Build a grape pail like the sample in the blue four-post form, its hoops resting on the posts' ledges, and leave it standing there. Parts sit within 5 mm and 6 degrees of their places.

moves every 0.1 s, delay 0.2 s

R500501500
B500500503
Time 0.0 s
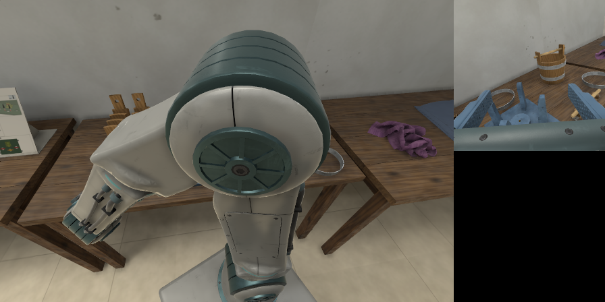C545 R466589342548511587587508451110e501522280

B500500511
B500500523
B500500536
B500500547
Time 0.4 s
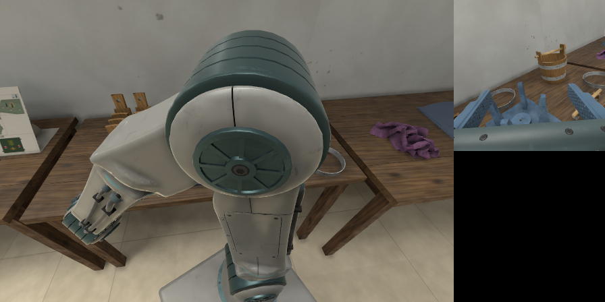C546 R466589342548511587587508451110e501522280

B500500556
R499501499 B500500564
B500500571
B500500576
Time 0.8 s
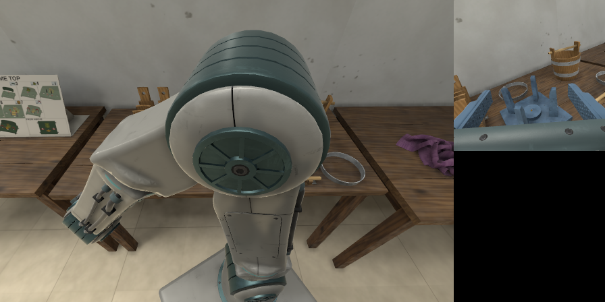C546 R466589342548511587587508451110e502522281

B500500580
B500500582
B500500583
B500500582
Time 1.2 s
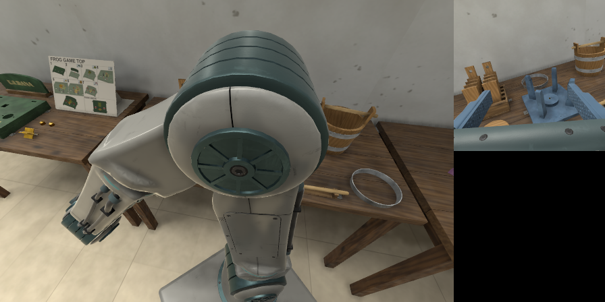C546 R465589341548511587587508451110e501522281

B500500579
B500500574
B500500567
B500500559
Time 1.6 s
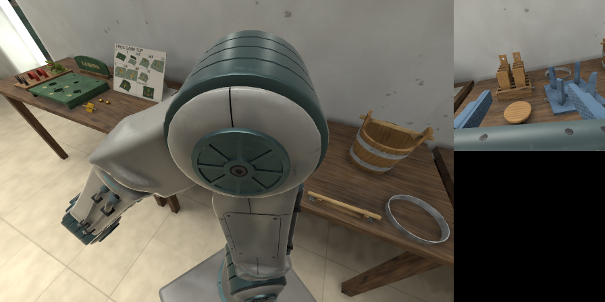C545 R465589341548511587587508451110e501522281

B500500550
B500500540
R501501501 B500500529
B500500517
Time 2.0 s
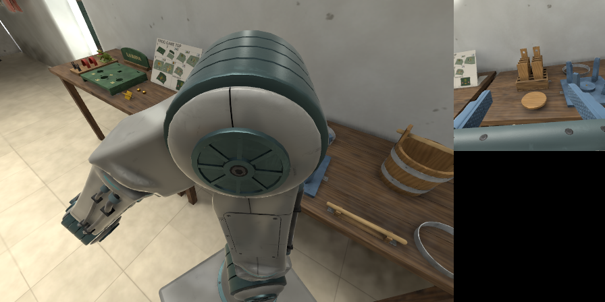C545 R465589341548511587587508451110e501522281

R501501501
hold
hold
hold
